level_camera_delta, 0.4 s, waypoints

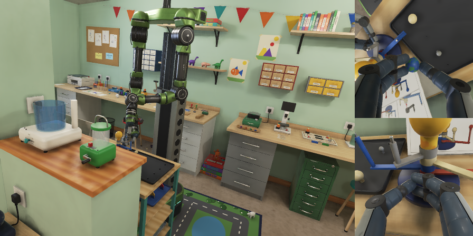R -306 649 1378, -31 36 -88, -94 0 33, 0, tips 0 -5 144, 12 4 146, -12 3 144. L -262 535 1257, -9 99 6, 29 8 -95, 15, tips 0 17 145, 12 -15 147, -12 -15 147. Base. Camera 1443, 3 29 96, 99 -11 0

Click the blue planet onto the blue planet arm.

R499506504502500499501t500500499i500500500m500502501 L510499541501509501485t500494498i500505499m500506498 B500500500
